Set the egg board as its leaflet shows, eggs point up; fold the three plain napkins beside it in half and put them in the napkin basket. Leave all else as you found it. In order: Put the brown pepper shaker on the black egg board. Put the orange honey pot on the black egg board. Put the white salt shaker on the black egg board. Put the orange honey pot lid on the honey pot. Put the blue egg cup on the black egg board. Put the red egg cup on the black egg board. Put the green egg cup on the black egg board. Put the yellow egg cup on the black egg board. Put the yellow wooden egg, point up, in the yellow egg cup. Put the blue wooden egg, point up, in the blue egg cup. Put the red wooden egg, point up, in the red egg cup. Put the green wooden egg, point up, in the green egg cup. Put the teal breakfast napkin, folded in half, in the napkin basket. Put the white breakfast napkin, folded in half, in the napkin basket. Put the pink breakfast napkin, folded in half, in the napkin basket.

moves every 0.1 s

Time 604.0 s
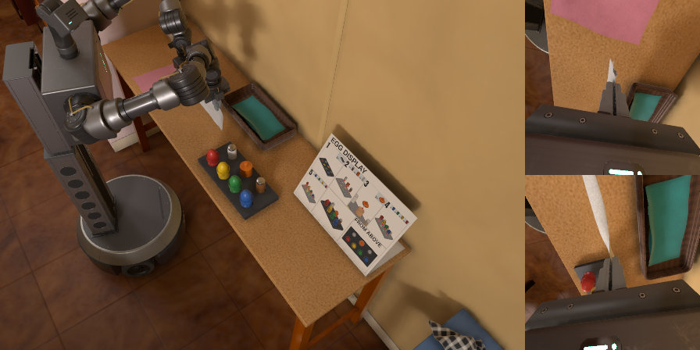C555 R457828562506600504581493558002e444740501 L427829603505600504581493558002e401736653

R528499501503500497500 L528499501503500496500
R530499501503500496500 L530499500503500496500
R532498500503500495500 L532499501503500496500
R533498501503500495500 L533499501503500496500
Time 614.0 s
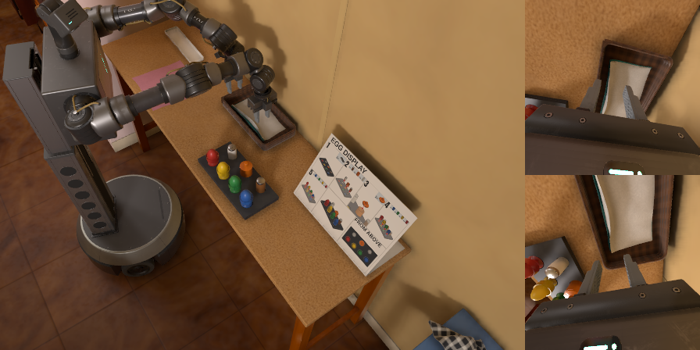C555 R500839558500600500582500558040e442762530 L470839600500600500581500558040e415754625

hold
hold
hold
R499502504501500499497 L496499501
R498505508502500498487 L491499503500501500500
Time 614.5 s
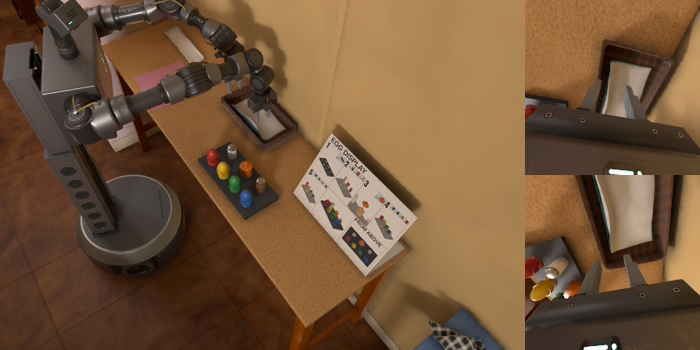C555 R500839559501600500582499558037e442762530 L469839600500600500582500558040e415754626

R496509515503500497500 L484499507500502500500
R495512523503500495487 L478500510500503500503
R494516529504500494500 L472500512500504500500
R494517533505500493486 L468500513500504500500
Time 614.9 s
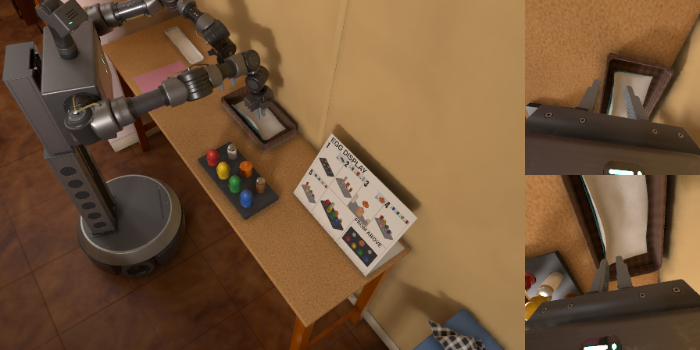C555 R498845567507600505581491557014e443763527 L461839603501600500584499554043e412751637

R494519533506500492500 L466499514500504501500
R494520529506500493500 L466499514500504501500
R495523520504500495500 L469499513499504501500
R496526512 L472500512500503501503
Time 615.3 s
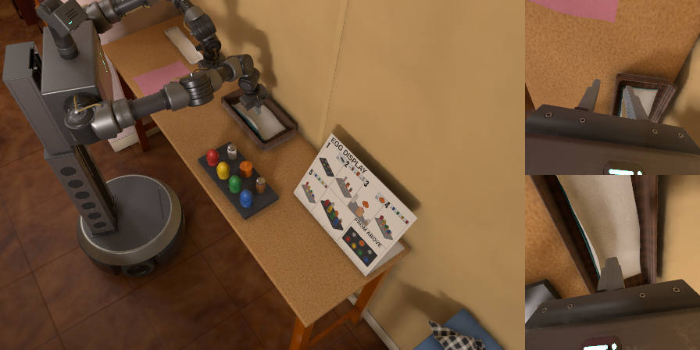C555 R495852579516598512580480556000e444769527 L448839609500600500587500550043e407748651

R497525507 L477500510500502500500
R498520504 L482500507500502500500
R498514501 L488500505
R499508500 L492500503500501501500
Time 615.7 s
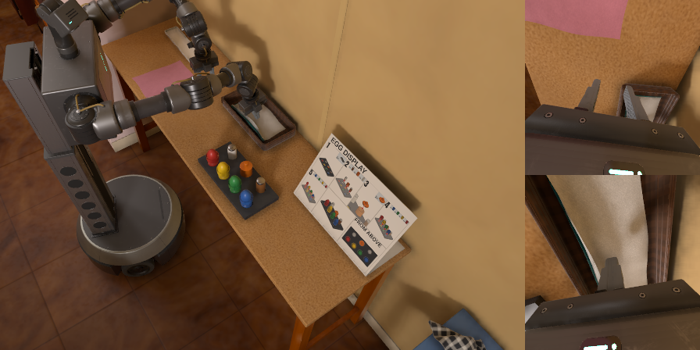C555 R494862582517598512580479556000e443775529 L439839613501600500588499547043e404748658

hold
R500501500
hold
hold
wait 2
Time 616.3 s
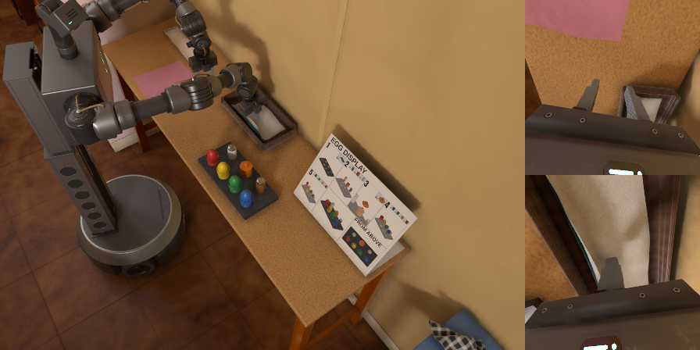C555 R494863582517598512580479556000e443776529 L438839613500600500589500546046e403748659

R499500499
R497500498499500501500
R496500497499500502500
R496500497499500502500
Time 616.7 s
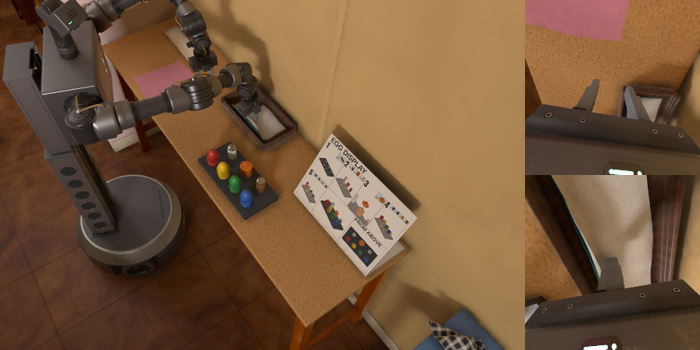C555 R493863581515598511580481557000e443775529 L438839613500600500589500546046e403748659

R496500496498500502500
R496501497498500502500
R496501497499500502500
R495501497499500502500
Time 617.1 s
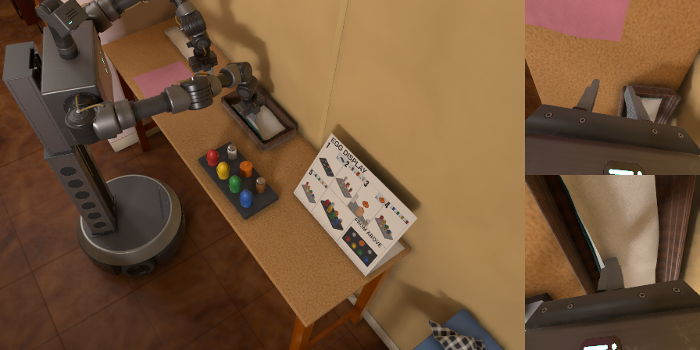C555 R491864580513599509581484557000e443775530 L438839613500600500589500546046e403748659

R496500497499500502500
R496500497498500502500
R496500497498500502500
R496501498499500502500
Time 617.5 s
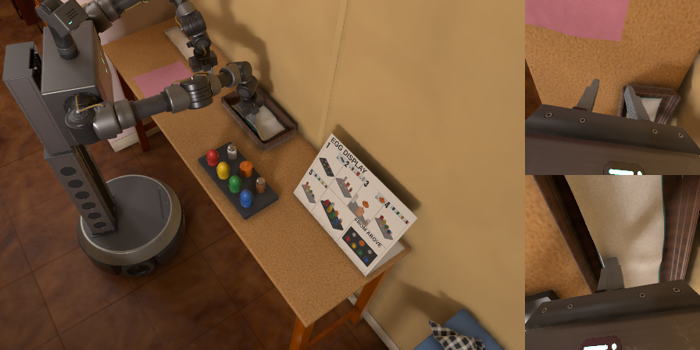C555 R490864578510599507581488557000e442775530 L438839613500600500589500546046e403748659

R496501497499500502500
R496501497499500502500
R496501498498500502500
R496501498498500502500
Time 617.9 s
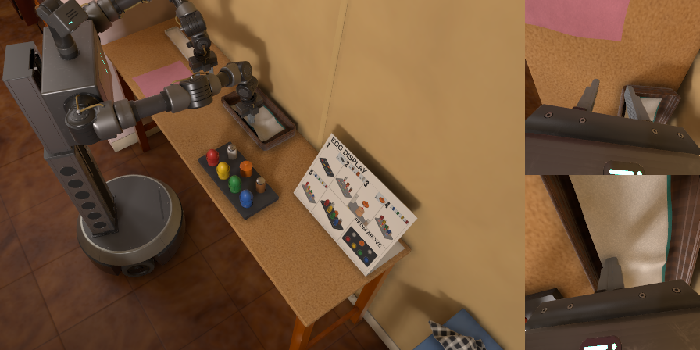C555 R488865577507600505581492558000e442776531 L438839613500600500589500546046e403748659

R496501498499500502500
R497502497499500502500
R498503497
R499504499
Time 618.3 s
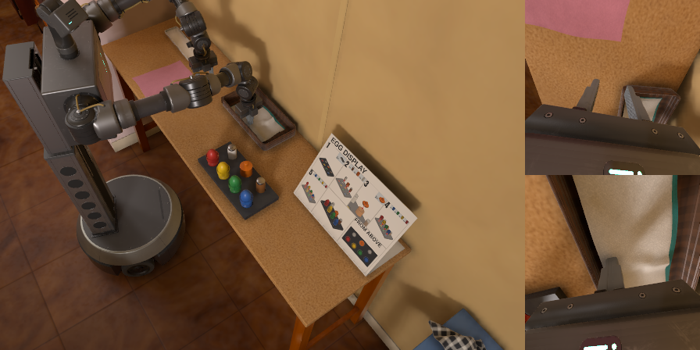C555 R487865576505600503582494558000e442776532 L438839613500600500589500546046e403748659

R500500500
hold
hold
hold
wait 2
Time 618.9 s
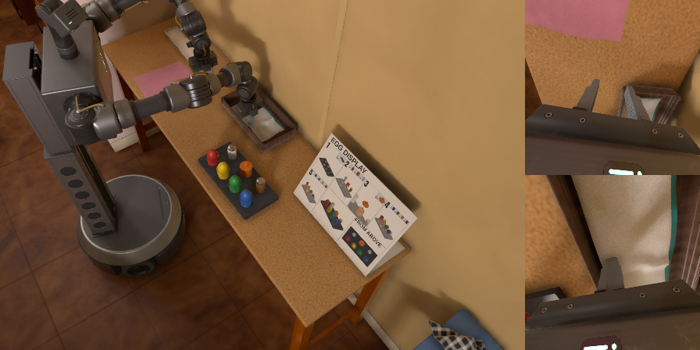C555 R487865576505600503582494558000e442776532 L438839613500600500589500546046e403748659

R499497500
R499493500499500501500
R499486499
R499481499499500501510
